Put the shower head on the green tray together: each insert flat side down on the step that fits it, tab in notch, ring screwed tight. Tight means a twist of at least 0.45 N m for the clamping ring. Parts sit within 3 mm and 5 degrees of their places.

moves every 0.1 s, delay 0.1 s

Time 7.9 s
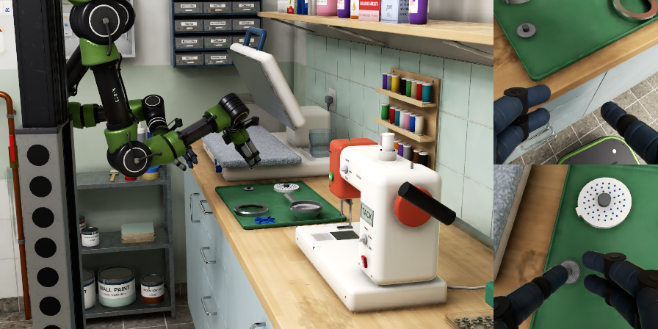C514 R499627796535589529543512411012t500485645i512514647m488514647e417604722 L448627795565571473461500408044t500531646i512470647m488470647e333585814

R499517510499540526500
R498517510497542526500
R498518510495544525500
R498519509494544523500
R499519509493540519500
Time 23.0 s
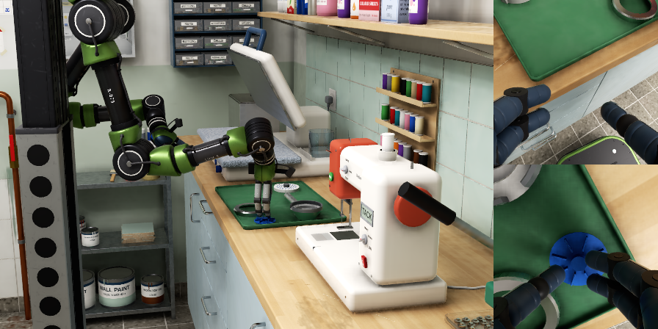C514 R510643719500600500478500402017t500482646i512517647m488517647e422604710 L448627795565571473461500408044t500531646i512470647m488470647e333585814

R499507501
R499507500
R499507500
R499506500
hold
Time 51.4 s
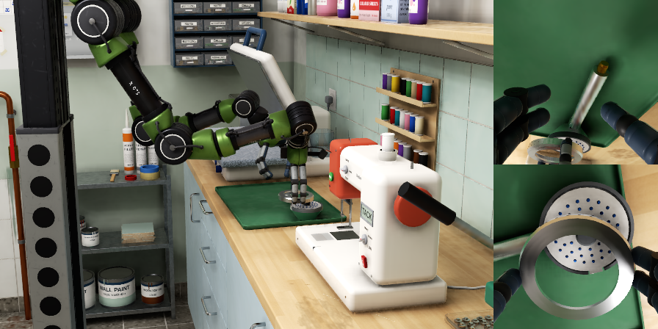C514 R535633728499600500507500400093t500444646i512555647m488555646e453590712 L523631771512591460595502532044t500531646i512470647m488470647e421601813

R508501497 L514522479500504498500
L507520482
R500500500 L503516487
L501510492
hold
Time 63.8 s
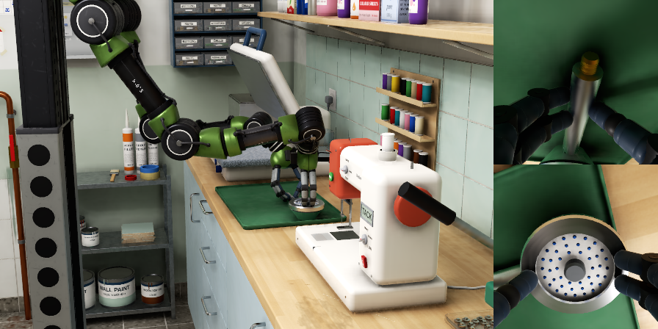C514 R539636727500600499493499400064t500459640i512540641m488540641e453590711 L529645764511590459596500527013t500520645i512488647m488491646e424600811

R498503501500578499500t500500501
R498503501500579499500
R499503502500575499500
R500503502500556498500
R501503501500533498500 Li500517492m500510496
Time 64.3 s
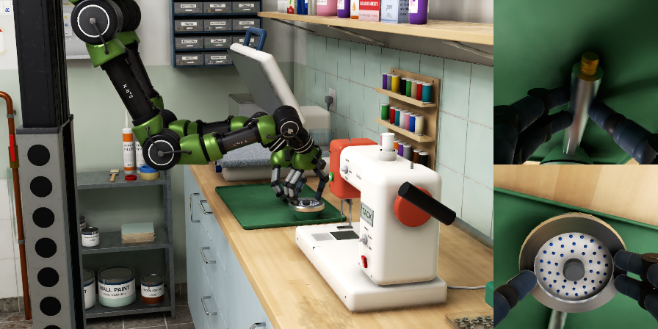C514 R539636727499600500409499460064t500459640i512540641m488540642e439598715 L529645764511590459596500527013t500520645i512488647m488491646e424599811

R500503501t500500501
hold
hold
hold
R499499500
R499495500500497500500t500498500
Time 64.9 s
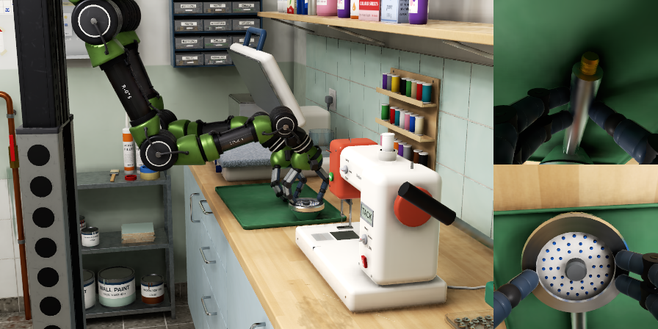C514 R539636727500600500404500471064t500459641i512541641m488541641e438598715 L529645764511590459596500527013t500520645i512488647m488491646e424599811

R499495500500478500500
R499495500500456500500
R499496500500438500500t500501500
R500498500501429500500t500501500
R501498501501425499500
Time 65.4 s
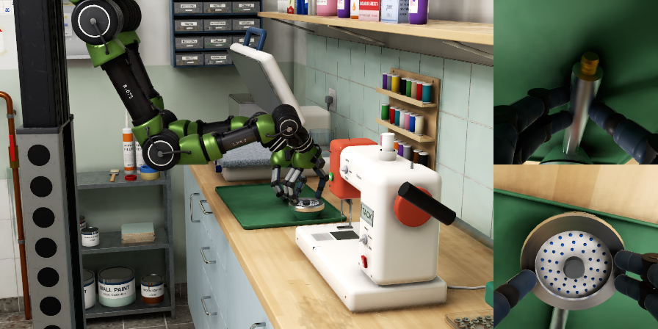C514 R539636727499600499426498433065t500458641i512540642m488540642e442596713 L529645764511590459596500527013t500520645i512488647m488491646e424600811

R501498501502424499500
R501498501502423500500
R500498501502427500500
R500503502502446500500
R499507502501472500500
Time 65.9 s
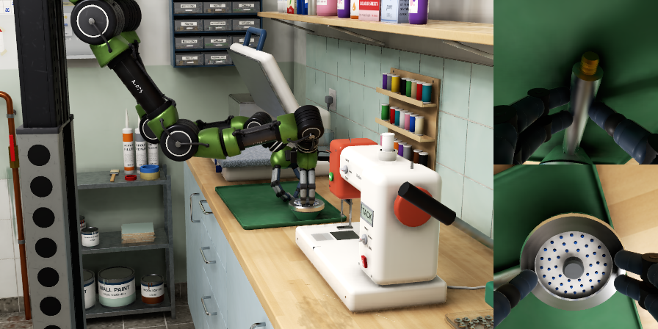C514 R539636727500600499517499401064t500459641i512540642m488540642e457588711 L529645764511590459596500527013t500520645i512488647m488491646e424600811

R499508501500509500500
R498506500500540501500
R498506500500562501500
R498506500500573500500
R498505500500577500500
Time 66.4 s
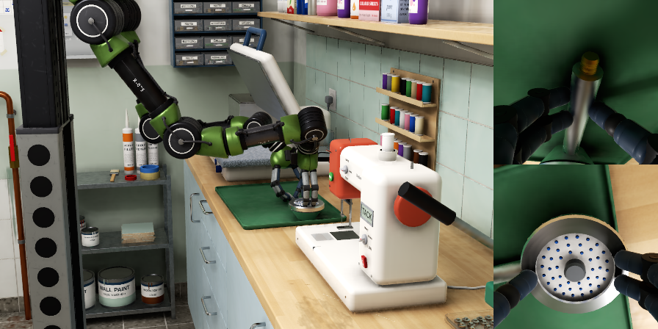C514 R539637727500600500501500400064t500459640i512540641m488540641e453590711 L529645764511590459596500527013t500520645i512488647m488491646e424599811

R498505501500579500500
R498505501500579500500
R499504501500575499500m500501500
R499500501500555498500
R499495501500529498500
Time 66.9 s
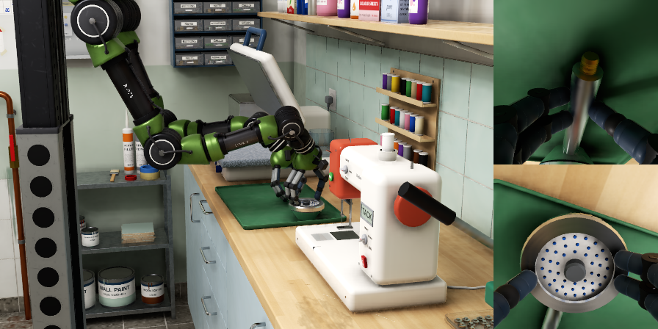C514 R539637727499600500415499447064t500458640i512540641m488540642e440597714 L529645764511590459596500527013t500520645i512488647m488491646e424599811

R499494501499492499500
R500494501499461500500
R500496500500439500500
R500498500501429500500
R501498500501425499500
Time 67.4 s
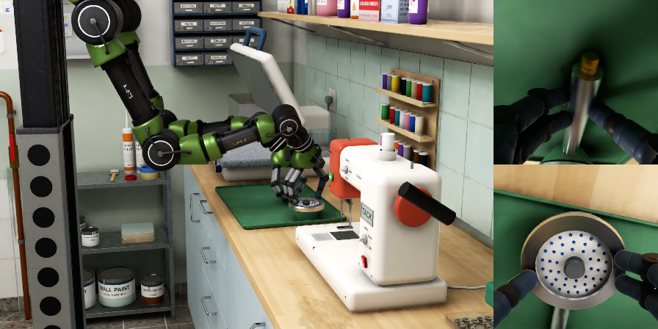C514 R539636727499600499426498433065t500459641i512540642m488541641e442596713 L529645764511590459596501527013t500520645i512488647m488491646e424600811

R501498501502423499500
R501498501502423499500
R500498501502426500500
R499503502502446500500
R499507502501472500500
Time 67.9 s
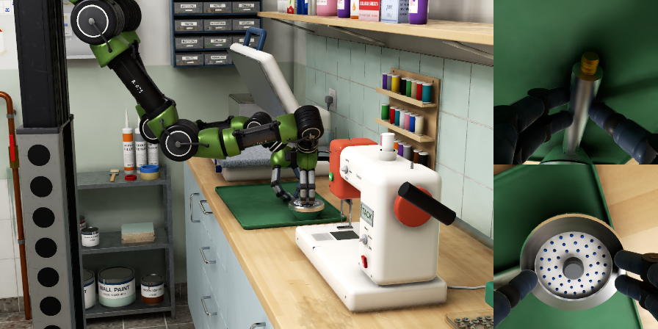C514 R539636726501600499517499401065t500459641i512540642m488541641e457588711 L529645764511590459596500527013t500520645i512488647m488491646e424600811

R499508501501509500500
R499505500500540501500
R498505500500562501500m500499500
R498505500500573501500
R498505500500577500500
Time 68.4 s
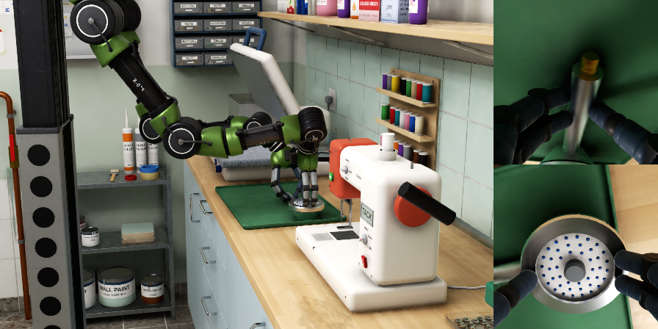C514 R539637727500600500501500400064t500459640i512540641m488540641e453590711 L529645764511590459596500527013t500520645i512488647m488491646e424599811

R498505501500579500500
R498505501500579499500
R499504501500575499500
R499500501500555499500
R500495501500529499500
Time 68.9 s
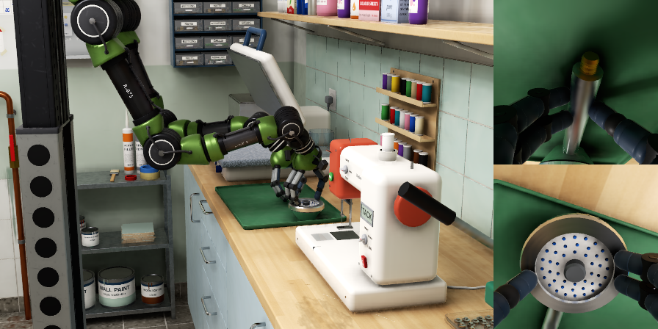C514 R539637727499600500415499447064t500458640i512540641m488540641e440597714 L529645764511590459596500527013t500520645i512488647m488491646e424599811

R500494501499492499500
R500494501499461500500
R499496500500439500500
R500497500501429500500
R501498500501425499500
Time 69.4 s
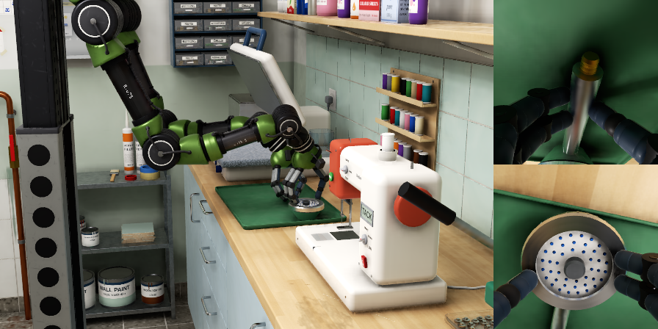C514 R539636727498600499425498433064t500459641i512540642m488540641e442596713 L529645764511590459596501527013t500520645i512488647m488491646e424600811

R501498501502423499500
R500498501502423499500
R500498501502426500500
R500503502502445500500
R499507502501472500500
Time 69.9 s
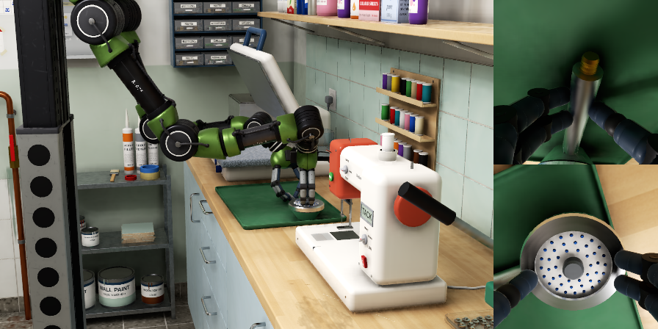C514 R539636726500600499507499400064t500459641i512540642m488540641e454589711 L529645764511590459596500527013t500520645i512488647m488491646e424600811

R499508501501509500500
R499505500500541500500 Li500518491
R498505500500562501500
R498505500500573501500
R498505500500577500500m500501500
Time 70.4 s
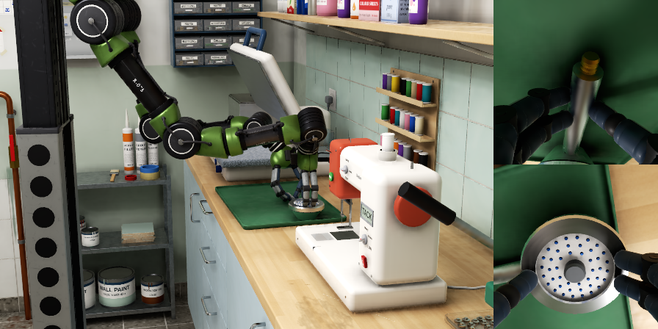C514 R539637727500600500491500400064t500459640i512540641m488540641e450592711 L529645764511590459596500527013t500520645i512488646m488491646e424599811

R498505501500578500500
R498505501500579499500
R499504501500575499500 Lm500509497
R499499502500556499500t500500501
R500495501500529499500
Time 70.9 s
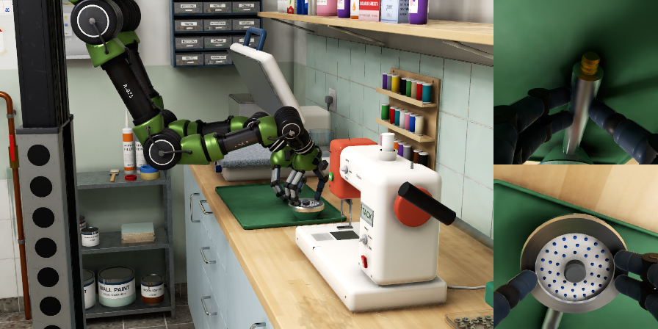C514 R539637727499600500415499447064t500459640i512540641m488540641e440597714 L529645764511590459596500527013t500520645i512488646m488491646e424599811

R500494501499492499500
R500495500499461500500
R499496500500439500500
R499497500501429500500
R501497501501424499500
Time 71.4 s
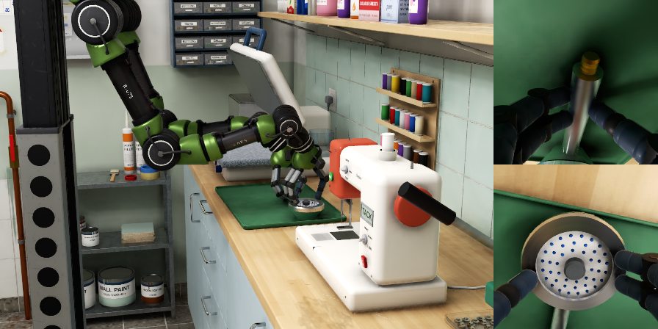C514 R539636727498600499425498433065t500459641i512540642m488540641e442596713 L529645764511590459596500527013t500520645i512488646m488491646e424600811

R501498501502423499500
R501498501502423499500
R500499501502427500500
R500503501502446500500
R499507502502472500500
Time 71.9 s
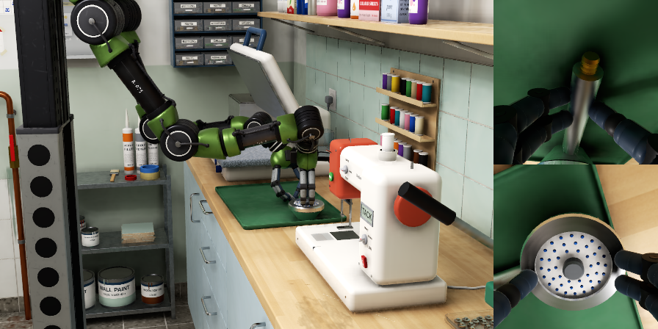C514 R539636727500600499507499400065t500459641i512540642m488540641e454589711 L529645764511590459596500527013t500520645i512488646m488491646e424600811

R499508501501509500500
R498506500500540500500
R498505500499562501500
R498505500500573501500m500500501
R498505501500577500500t500499500
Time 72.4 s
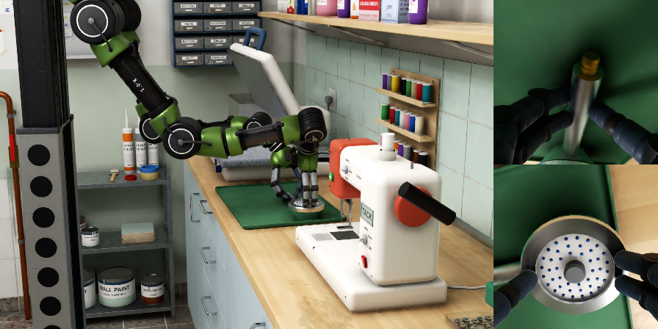C514 R539637727500600500491500400064t500459641i512540641m488540641e450592711 L529645764511590459596500527013t500520645i512488646m488491646e424599811

R498505501500578500500
R498505501500579499500
R499505502500575499500
R499505502500555498500
R500504502500533498500
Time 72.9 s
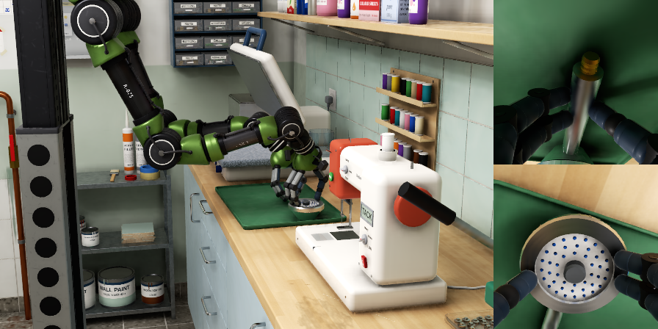C514 R539637727499600500415499447065t500458640i512540641m488540642e440597714 L529645764511590459596500527013t500520645i512488646m488491646e424599811

Rt500500501
hold
hold
Ri500499501
Rt500498501m500498501
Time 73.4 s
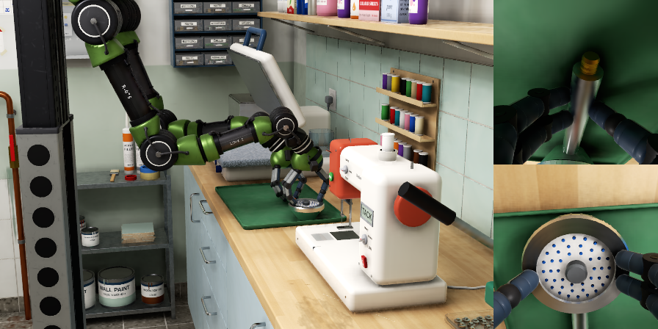C514 R539637727500600500404500473064t500460641i512541642m488542642e438598715 L529645764511590459596500527013t500520645i512488646m488491646e424600811

R499504501m500498500
R499500501t500498500m500497500
R499495501500497500500i500498500
R499494502500478500500t500498500
R499494502500455500500t500498500m500501500
R499496501501437500500t500500499i500501500m500501500
R500498501501428500500t500501500i500501500
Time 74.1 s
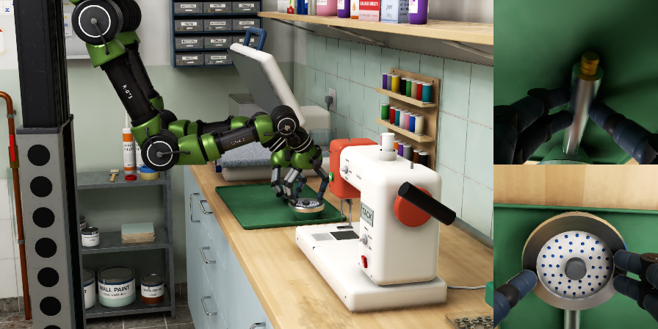C514 R539636727499600499414498448065t500457641i512539642m488539642e440597714 L529645764511590459596501527013t500520645i512488646m488491646e424600811

R501498501502424499500
R501498501502423499500
R501498501502422499500
R500499501502426500500
R499503501502446500500
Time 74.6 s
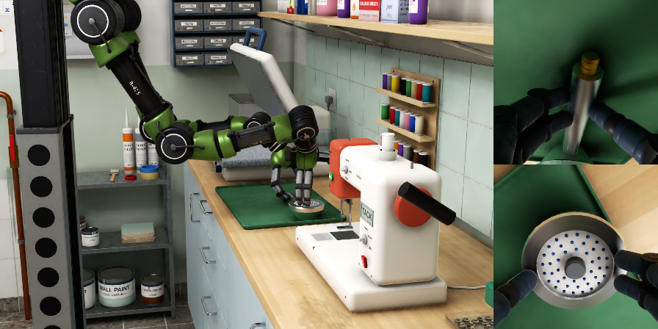C514 R539636727500600499488499401064t500459641i512540642m488540642e451591712 L529645764511590459596500527013t500520645i512488646m488491646e424600811

R499508502501472501500
R499509501501509500500
R499506500500540500500
R499506500500562500500
R498506500500573500500
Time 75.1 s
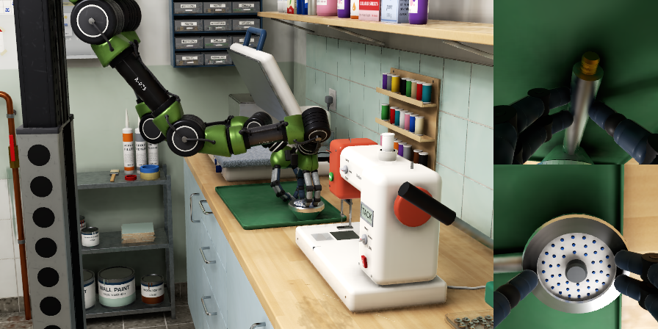C514 R539637727501600500510500401064t500459640i512540642m488540641e453590711 L529645764511590459596500527013t500520645i512488646m488491646e424599811

R498506500500577500500
R498506501500579500500
R498506501500579500500
R498505501500575499500
R499500502500555499500m500501501
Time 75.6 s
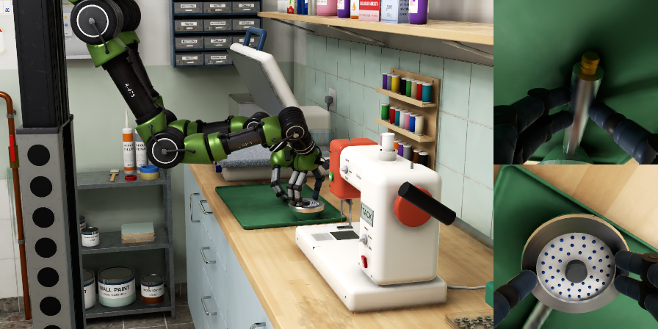C514 R539637727499600500421499439064t500458640i512540642m488540641e440597714 L529645764511590459596500527013t500520645i512488646m488491646e424599811

R499495501500529499500
R499494501500492499500
R499494501500461499500
R499495500500439499500m500499500
R500497500500429499500m500499499
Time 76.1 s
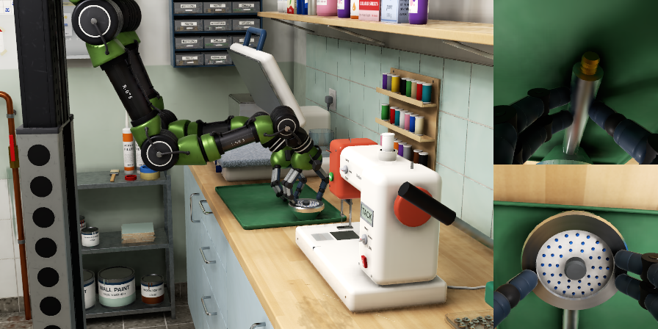C514 R539636727499600499415499448065t500459641i512541642m488541642e440597714 L529645764511590459596501527013t500520645i512488646m488491646e424600811

R501498500501425499500
R501498501501423500500
R501498501502422500500
R500499501502426500500
R500503501502446500500
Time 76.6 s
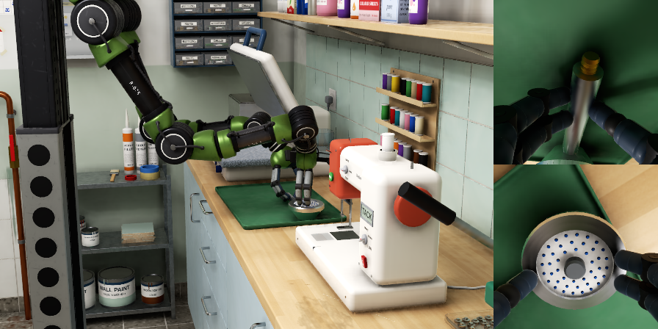C514 R539636727500600498488498401064t500459641i512541642m488540641e451592712 L529645764511590459596500527013t500520645i512488646m488491646e424600811

R499508502502472500500
R499509501501509501500
R499506500500540501500
R498506500500562501500
R498506500500573500500
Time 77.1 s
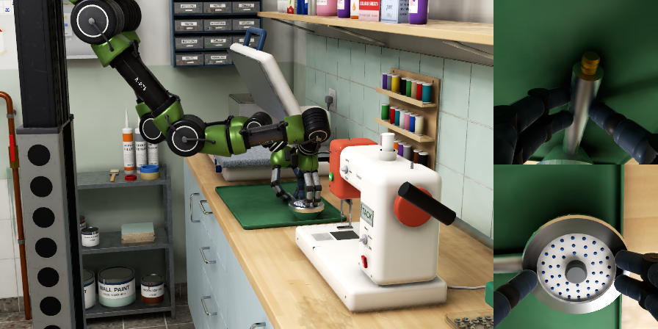C514 R539637727500600500510500401064t500459640i512541641m488540641e453590711 L529645764511590459596500527013t500520645i512488646m488491646e424599811

R498506500500577500500
R498506501500579500500
R498506501500579500500
R498505502500575499500
R498500502500555499500
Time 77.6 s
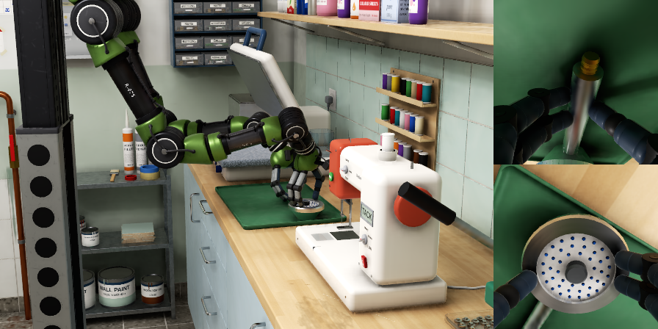C514 R539637727499600500421499439064t500459640i512540641m488540641e440597714 L529645764511590459596500527013t500520645i512488646m488491646e424599811

R499495502500529499500
R499494501500492499500t500500501
R500494500500461500500
R500495500500439500500
R500497500500429499500
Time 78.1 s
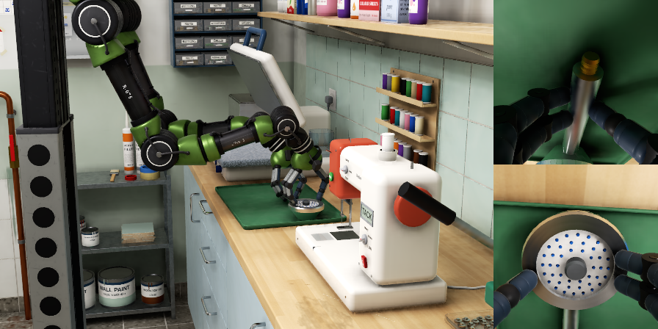C514 R539636727499600500411499455065t500458641i512541642m488540641e439598715 L529645764511590459596501527013t500520645i512488646m488491646e424600811

R500498501501425499500
R500498501502423499500
R501498501502422500500
R501499501502426500500
R500503501502446500500
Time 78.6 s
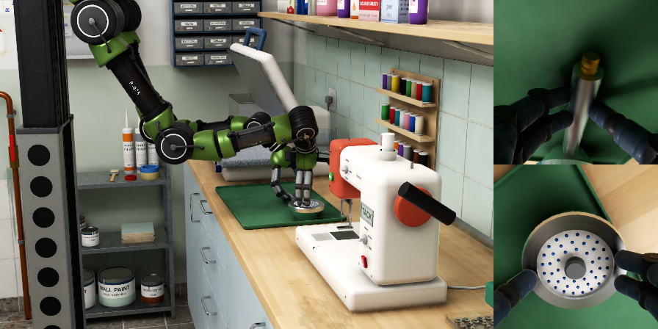C514 R539636727500600499498499400065t500458641i512541642m488540641e454589712 L529645764511590459596500527013t500520645i512488646m488491646e424600811

R499508501501472500500
R498509501501509500500
R498507500500540501500
R498506500500562501500
R498506500500573501500
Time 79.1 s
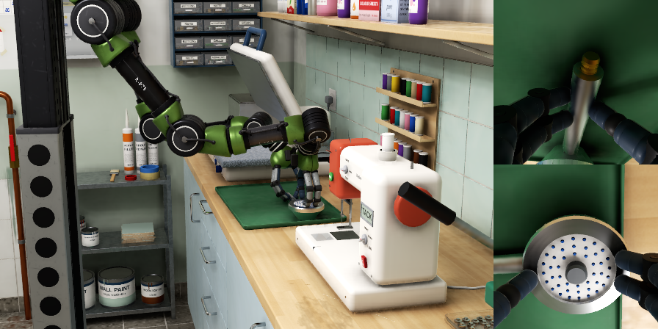C514 R539637727501600500510500401065t500459641i512541641m488540641e453590711 L529645764511590459596500527013t500520645i512488646m488491646e424599811

R498506500500577500500
R497506501500579500500t500501500
R497506501500579500500t500501500i500499500
R498505502500575499500t500501500
R499500502500555499500t500501500
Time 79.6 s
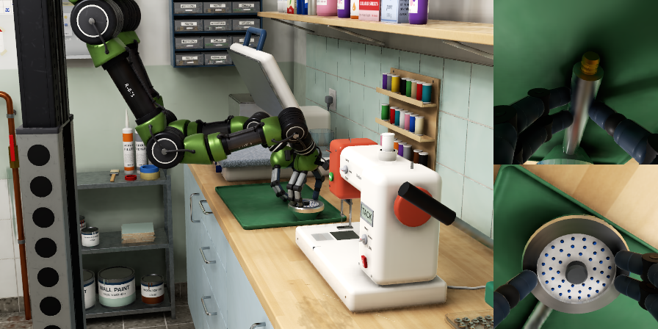C514 R539637727499600500421499439065t500458640i512540641m488540641e440597714 L529645764511590459596500527013t500520645i512488646m488491646e424599811

R499495502500529499500i500500501
R499494501500492499500t500500501
R499494501500461500500t500500501
R499495500500439500500
R500497500500429499500
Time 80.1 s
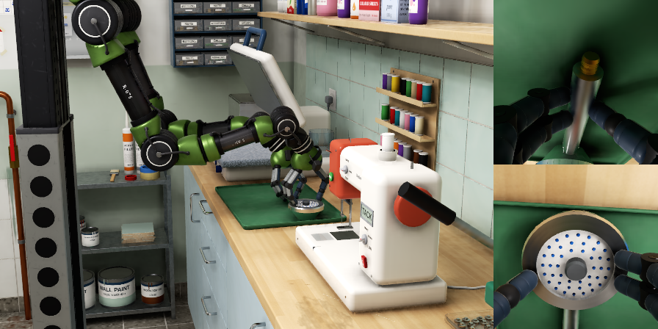C514 R539637727499600500411499455064t500459641i512540642m488540641e439598715 L529645764511590459596501527013t500520645i512488646m488491646e424600811

R501497500501425499500
R501498500502423499500
R501498501502423500500
R500499501502426500500
R500503502502445500500
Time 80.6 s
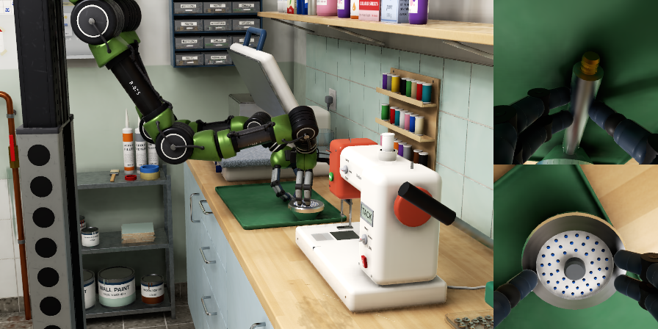C514 R539636727500600499498499400064t500459641i512540642m488540641e454589711 L529645764511590459596500527013t500520645i512488646m488491646e424600811

R499508502501472500500 Lt500485495m500510496
R499509501501509500500
R499506500500541500500
R498506500500562501500
R498506500500573501500
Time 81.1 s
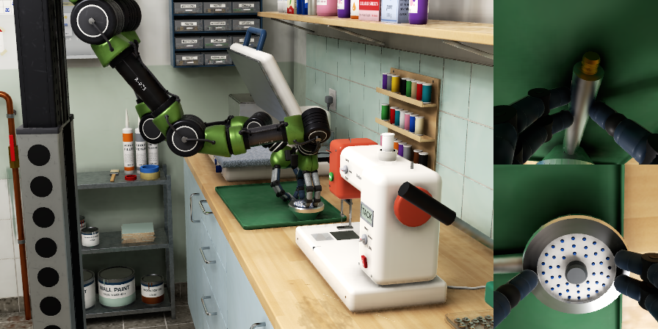C514 R539637727501600500510500400064t500459641i512540642m488540641e453590711 L529645764511590459596500527013t500520645i512488646m488492646e424600811

R498506500500577500500
R498506501500578500500
R498506501500579500500
R498506502500575499500
R499506502500555499500
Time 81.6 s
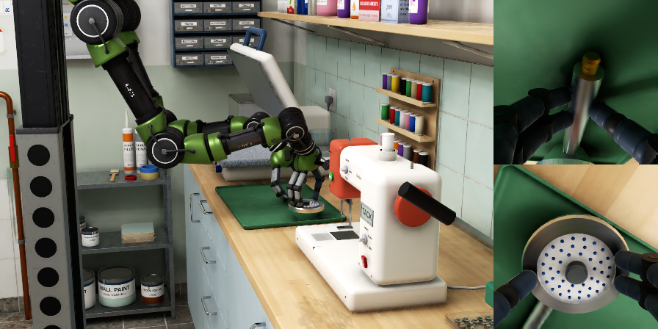C514 R539637727499600500428499431064t500458640i512540642m488540641e442596713 L529645764511590459596500527013t500520645i512488646m488492646e424599811

R499506502500533499500
hold
hold
hold
hold
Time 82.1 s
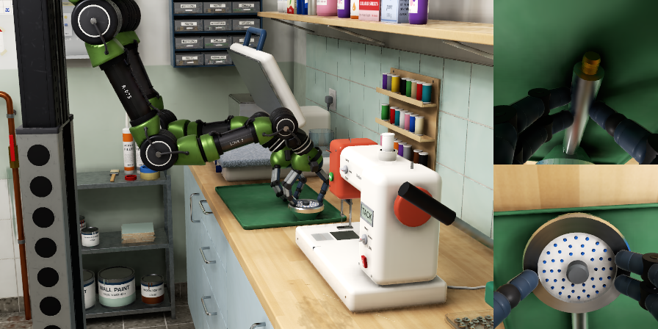C514 R539637727500600500404500472064t500459640i512541641m488540641e438598715 L529645764511590459596500527013t500520645i512488646m488492646e424599811

Ri500499500
R498504501t500499500m500500501
R498500501
R498495501500498500500t500498501
R498494501500481500500
R498494501500462500500
R498495501501447500500t500501500
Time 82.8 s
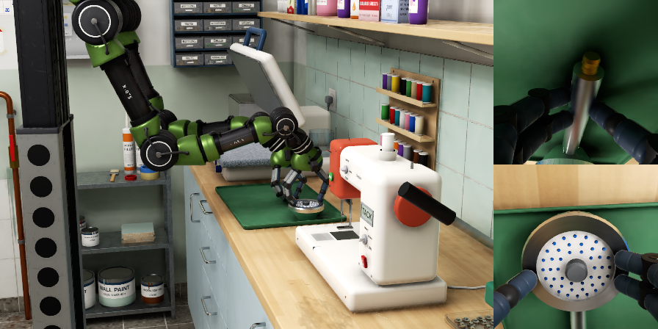C514 R539637727499600499407499464066t500457641i512540641m488540642e438598715 L529645764511590459596500527013t500520645i512488646m488491646e424600811

R499497501501439499500
R500498500501436499500
R501498500501435499500
R501498500501435500500
R500499501501438500500
